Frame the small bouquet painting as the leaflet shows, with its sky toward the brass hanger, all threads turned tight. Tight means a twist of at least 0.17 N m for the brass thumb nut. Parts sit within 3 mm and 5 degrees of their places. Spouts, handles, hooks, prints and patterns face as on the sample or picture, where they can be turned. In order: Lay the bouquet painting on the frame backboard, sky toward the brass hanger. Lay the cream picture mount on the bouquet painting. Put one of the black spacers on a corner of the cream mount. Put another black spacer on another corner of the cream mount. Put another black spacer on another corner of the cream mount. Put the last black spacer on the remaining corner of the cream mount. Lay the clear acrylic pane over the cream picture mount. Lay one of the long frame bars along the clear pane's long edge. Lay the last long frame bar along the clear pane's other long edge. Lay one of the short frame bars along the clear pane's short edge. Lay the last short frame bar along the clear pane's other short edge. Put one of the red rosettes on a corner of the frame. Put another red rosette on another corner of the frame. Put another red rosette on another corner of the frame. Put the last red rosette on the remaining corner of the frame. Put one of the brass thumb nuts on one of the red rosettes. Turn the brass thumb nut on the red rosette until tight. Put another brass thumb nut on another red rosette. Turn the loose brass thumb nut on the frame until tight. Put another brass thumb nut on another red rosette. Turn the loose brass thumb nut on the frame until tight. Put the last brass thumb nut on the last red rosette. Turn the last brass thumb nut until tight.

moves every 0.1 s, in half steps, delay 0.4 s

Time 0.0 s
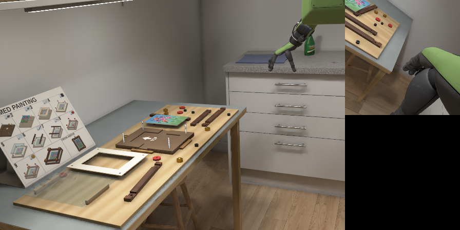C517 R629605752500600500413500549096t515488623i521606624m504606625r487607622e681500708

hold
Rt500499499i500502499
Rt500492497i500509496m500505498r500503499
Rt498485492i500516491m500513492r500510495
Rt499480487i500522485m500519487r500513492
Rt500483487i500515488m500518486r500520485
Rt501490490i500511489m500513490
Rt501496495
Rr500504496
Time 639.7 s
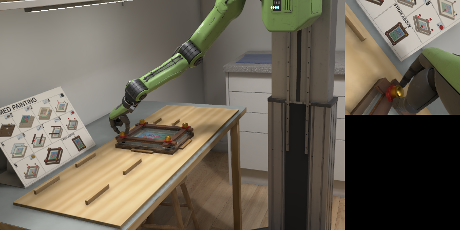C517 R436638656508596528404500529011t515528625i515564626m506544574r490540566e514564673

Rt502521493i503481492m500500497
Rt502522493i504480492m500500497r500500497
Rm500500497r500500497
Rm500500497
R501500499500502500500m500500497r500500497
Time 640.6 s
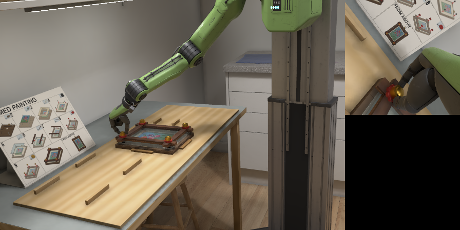C517 R436638656508596528404500529008t514530624i518562626m506544569r490540561e514564673

R500500500497512500500
R500500500496514501500
R501500499497514503500m500501498r500501499
R501500499499512501500
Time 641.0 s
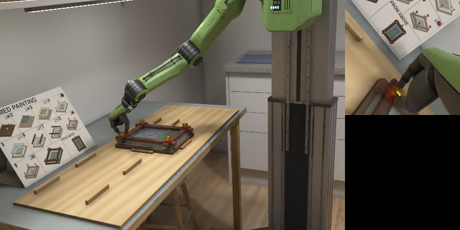C517 R436638656510596526407500536008t513530624i518562626m506544566r490541557e513564672

R500500500497512500500
R500500500499514501500t507521493r500501500
R501498499497514503500
R500500500497512503500
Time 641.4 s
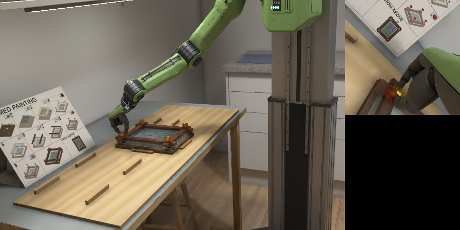C517 R436638656511597523411500545008t513530624i518562626m506544563r490542556e512564670

R499500499499512501500
R499498499499514501500
R499500499499514501500
R499500499497512503500t507521493i500480493
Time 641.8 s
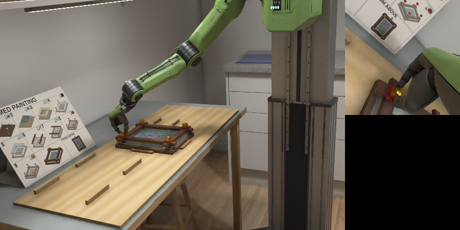C517 R436638656512597520416500554009t514530624i518562626m506545562r490543556e512564668

R499498499497512503500
hold
hold
R499498499499510501500
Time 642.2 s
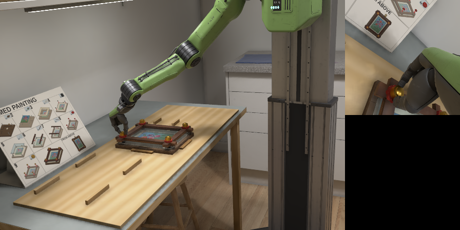C517 R436638656513598517421500562009t514530624i518562625m506545562r490543556e511564666

R500498500497520503500
R500500500496524504500
R499500501496524504500
R497498500497522506500
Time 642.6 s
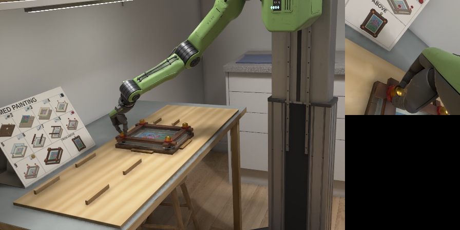C517 R436638656513598515425500566009t517530624i515562626m506545562r490543556e510564665

R499498501497522506500
R497498500497524506500
R497498500497522506500t503521493
R499498499499514504500
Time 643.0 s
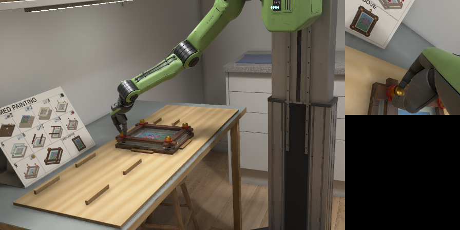C517 R436638656512599510437500578009t517530624i515562626m506545562r490543556e509563661

hold
hold
R499500501499510501500
R499500501499520504500
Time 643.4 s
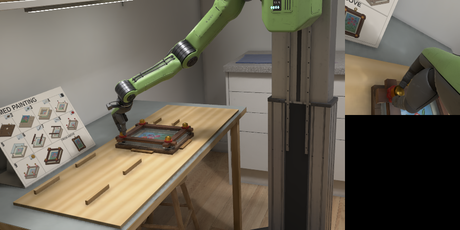C517 R436638656510599506450500587009t516530624i515562626m506545562r490543556e507562659

R500498500497524506500
R500498500497524508500
R499500501497524508500
R500498500497524508500
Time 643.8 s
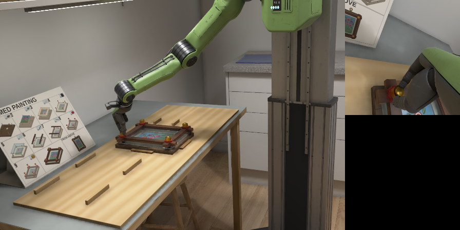C517 R436638656509599505456500590009t516530624i515562626m506545562r490543556e506561657

R500498500499522507500
R499500501499520507500
R499500501500514506500
hold
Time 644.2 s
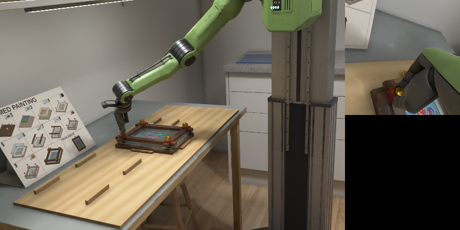C517 R436638656504600502472500596009t515530624i515562626m506545562r490543556e505560655

hold
R497500500501480493500t504515496i503484495
R496500499503458486500t502505499i501495499
R496498499507438482500t500499500i500501500
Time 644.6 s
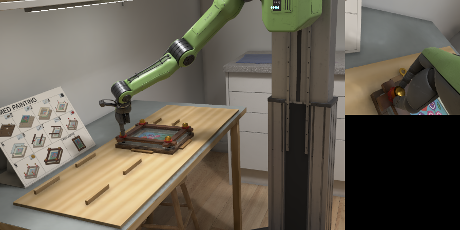C517 R436638656500600500484500599009t514530624i515562626m506545562r490543556e505560653

R496500499510424482500t499498500i500502500
R497502497511416483500t498497500i500503500
R500502497514416486500t498497499i500503499
R501500496516416487500t499496499i500505499m500499505r500498504
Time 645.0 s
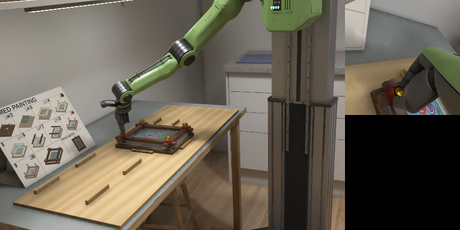C517 R436638656507600503465500593010t516529624i515563626m506545562r490543556e507561657

R503502494516422490500t500499500i500503500m500499504r500499505
R503502494510452496500m500499509r500499505
Rr500499505
R499502499500498500500r500499505
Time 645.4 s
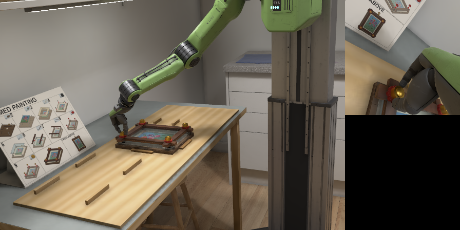C517 R436638656512597519417500555015t515525624i515566626m506545562r490543556e512564669

R500502500i500499499m500500502r500499504
Rt500504500i500493499m500500503
Rt500505500
Rt500505500i500495500
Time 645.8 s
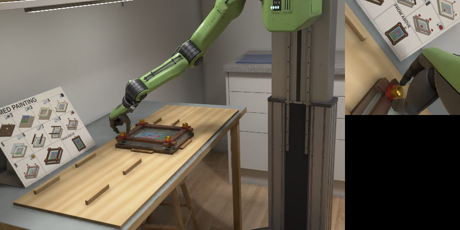C517 R436638656508596528404500529017t515525624i515570626m506543571r490541563e514564673

Rt500501500i499500500
Rt501506498i501494498m500501499r500500499
R500500500500504500500t501513496i502487496m500500497r500500497
R500500500499506501500t502518494i503482494
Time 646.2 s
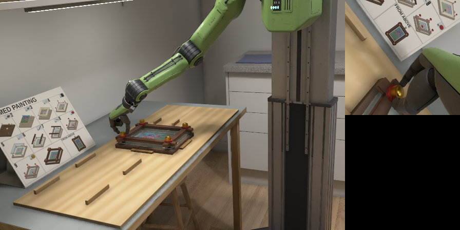C517 R436638656508596528404500529011t515528625i515565625m506543574r490541566e514564673

R499500499499508501500m500500497r500500497
R499498499497512500500t502518495m500500497r500500497
R499498499497514500500i503483494m500500497
R500498500497512503500t503519494m500500497r500500497
R500498500497512503500m500500497r500501497
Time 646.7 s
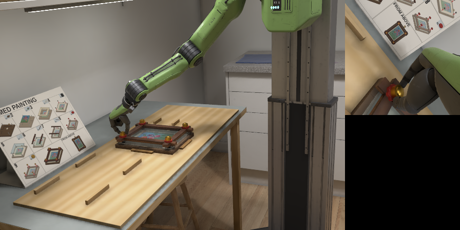C517 R436638656509596527405500532009t515530624i515563625m506543572r490541563e514564673

R500498500497514500500m500500497
R500498500497514500500m500500497r500501497
R500498500497512503500m500500497r500501498
R500498500497512503500t504513497i501488497
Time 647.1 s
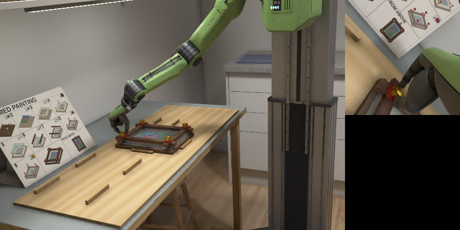C517 R436638656510596524409500540009t514529624i516563625m507544568r490541560e513564671

R500498500499514501500t504508498i500493498m500501498r500501499
R500498500499514501500
R501500501499514501500t505510497i501491497
R501500501499512501500t505512497i502489497
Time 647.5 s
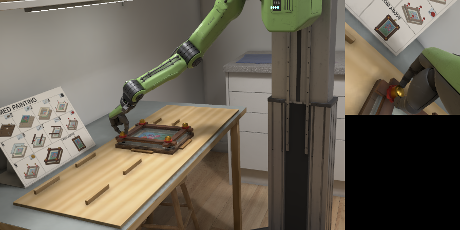C517 R436638656511597521413500549009t513530624i516563625m507544564r490542556e512564669

R501500501497512503500t505514496i502488496
R501500501497514503500t504516495i502486495
R500500500499514501500t505518494i502484494
Rt505519494i503483494
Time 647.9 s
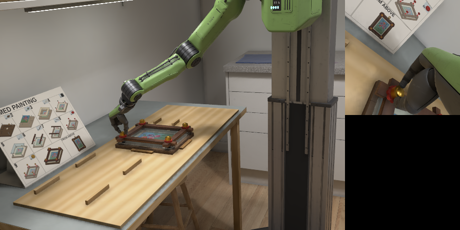C517 R436638656513597518418500558009t514529624i515563625m507545563r490543556e511564667

hold
hold
R500498500499510501500
R500500500496520504500
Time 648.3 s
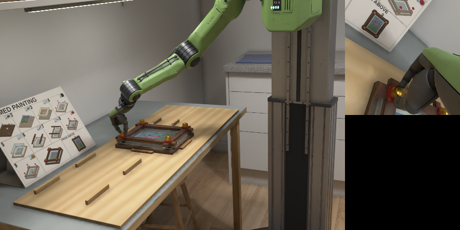C517 R436638656513598515424500565009t514530624i515562625m507545563r490543556e510564665

R500500500496524504500t505517495i501485495
R501498501496524504500t507518494i501483494
R501500501496524504500
R501500501497522506500t508518494
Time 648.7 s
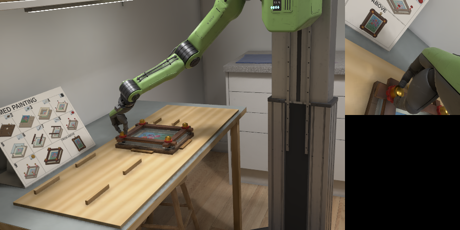C517 R436638656513598514427500569008t514530624i517562625m507545563r490543556e510563664

R501500501497522506500i503484494
R501500501499522504500
R501500501499514501500
hold
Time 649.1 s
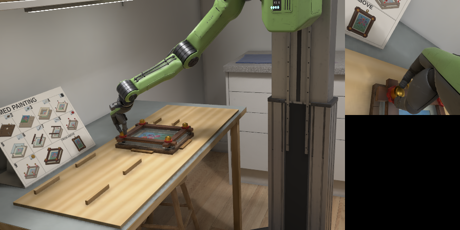C517 R436638656512599509441500580008t513530624i515562625m507545563r490543556e508563661

Rt508517495i502485495
Rt507511497i500490497
R500502500500502500500t505504499i499496499m500500502r500499502
R500502500499510501500m500500504r500499503
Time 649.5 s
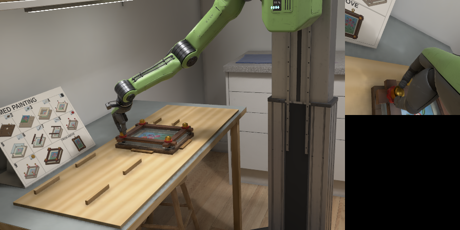C517 R436637656510599506451500587008t514531623i516562625m507545563r490543556e507562659

R501502501499520504500m500499504r500499504
R503502503497524506500m500499504r500499503
R501502501499524507500r500499502
R503502503499524507500
R503502503499524507500r500500501
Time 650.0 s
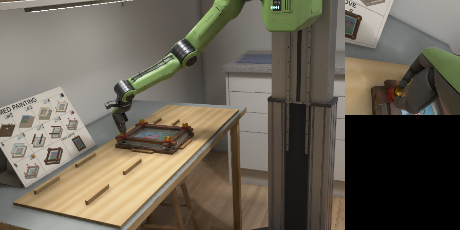C517 R436637656509599505455500589009t514530623i515563625m507544565r490542558e506561657

R503504503499522507500
R503504500499520507500
R503504500500514506500
hold
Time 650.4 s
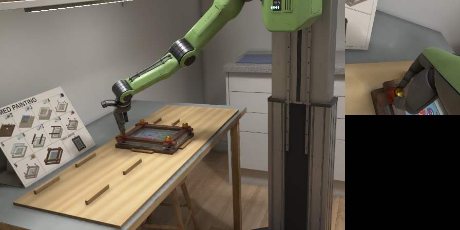C517 R436637656505600502472500596009t514530623i515563625m507543568r490541560e505560654

hold
R501504501503480492500t501503500i501496499
R500504500504458484500t500501500i500499500
R500504500507438482500t499499500i500501500
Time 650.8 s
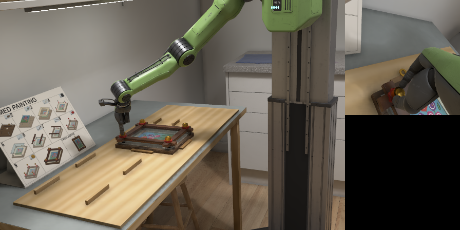C517 R436637656500600500484500599008t517530623i515563625m507543568r490541561e504559653

R500506500510424482500t499498500i500502500
R503506500513416482500t498497500i500502500
R501502499516414484500
R500500497516414487500
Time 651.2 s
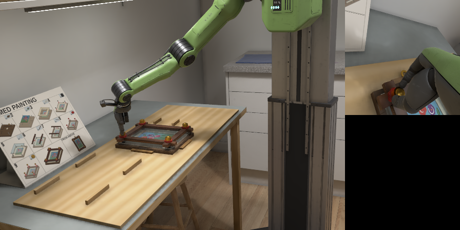C517 R435637656506600503465500594008t518530624i515564625m507543568r490541561e506561658

R500502494516422490500
R501502496510452496500
R500502497503482500500t500501500
hold
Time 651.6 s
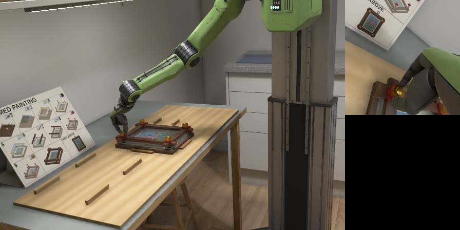C517 R436638656512597519417500556013t517527624i515566625m507543568r490541561e512564669

Rt499500500i500501500m500500502r500500501
Rt498502500i500497500m499500506r500499505
Rt498503500i500496500
Rt499503501
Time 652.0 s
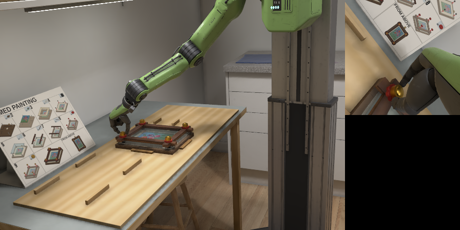C517 R436638656508596528404500528013t517527624i515566625m507543568r490541561e514564674

Rt500499501i500499500
Rt501507499i501493498m500500499r500500499
R501500501500504500500t501514495i502485495m500500497r500500497
R500500500500506500500t502519493i503481493
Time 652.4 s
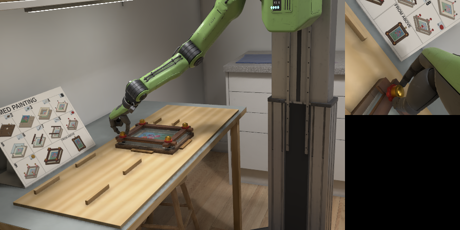C517 R436638656508596528404500529011t515528624i515565625m506543574r490540565e514565673

R500498500499508501500m500500497r500500497
R501498499499512501500t502519494i503481494m500500497r500500497
R500498500497514500500m500500497
R500498500497514500500m500500497r500500497
